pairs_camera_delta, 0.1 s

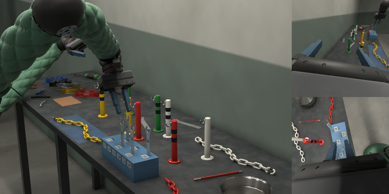R -73 40 1586, 26 95 -18, -88 16 -45, 26. L -259 -230 2328, 78 23 -58, -60 50 -62, 110. Camera 698, -2 -96 -29

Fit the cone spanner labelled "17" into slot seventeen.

R: position x=-9 y=+4 z=+17 rotation rx=+0.3 ry=+0.0 rz=+0.2 | L: position x=+0 y=+0 z=-1 rotation rx=+0.1 ry=+0.0 rz=-0.1
